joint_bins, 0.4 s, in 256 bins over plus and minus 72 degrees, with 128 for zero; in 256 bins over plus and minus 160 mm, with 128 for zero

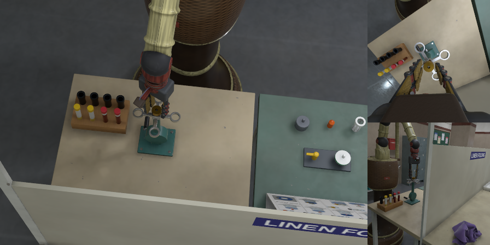R joints -14 17 36 90 0 36 -161, 570 139 249, 0 0 -100, 9 100 0, 39. Torso joints 411. Camera 1308 532 1908, -40 -16 -90, -45 89 4

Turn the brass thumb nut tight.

128 128 128 128 128 128 126 42 128
